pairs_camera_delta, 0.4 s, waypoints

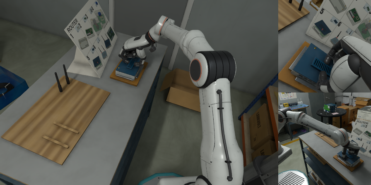R -43 -159 1044, -11 65 75, -94 -31 14, 13, tips 24 42 155, 26 88 157, 9 64 89, -15 60 80, -31 59 72. Camera 726, 11 -66 -74

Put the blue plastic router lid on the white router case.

position x=-1 y=+5 z=+6 grip=-13 thumb thumb_x=+1 thumb_y=+9 thumb_z=-3 index index_x=+1 index_y=-8 index_z=-4 middle middle_x=+0 middle_y=-1 middle_z=+0 ring ring_x=+0 ring_y=+0 ring_z=+0 little little_x=+1 little_y=+0 little_z=+1
